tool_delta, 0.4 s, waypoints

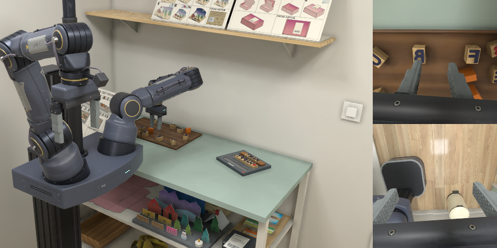R -248 391 943, 0 100 0, -51 0 -86, 110. L -125 815 2058, 0 100 0, -78 0 62, 38. Base. Camera 892, 2 36 93, 100 -5 0

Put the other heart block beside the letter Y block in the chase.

R499500500 L520602505499500454500 B500500500
